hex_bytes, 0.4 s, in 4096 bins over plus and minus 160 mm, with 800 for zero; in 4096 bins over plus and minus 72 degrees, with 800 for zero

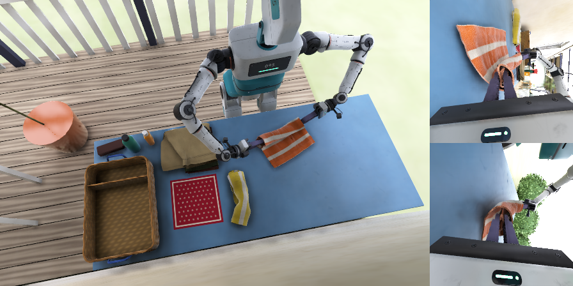R 226 1237 498, 83 37 42, 32 -93 17, 11. L 444 1237 607, -83 36 -42, -32 -93 -16, 11. Base. Camera 1296, -3 93 37, 100 3 0

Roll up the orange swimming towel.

8BA72885389D813801EE471A72186E89F8097F7ED6800800800
